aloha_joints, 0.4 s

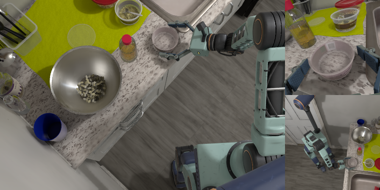R joints -2 51 -3 115 103 63 15, 534 231 30, 31 85 -43, 94 -34 1, 124. Torso joints 420. Camera 14 338 1137, 26 0 -97, -5 -100 -1
[-0.035, 0.887, -0.059, 2.013, 1.802, 1.103, 0.259, 0.90, 0.420]

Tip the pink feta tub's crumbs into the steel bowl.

[-0.006, 0.846, -0.078, 2.049, 1.759, 1.125, 0.269, 0.99, 0.420]
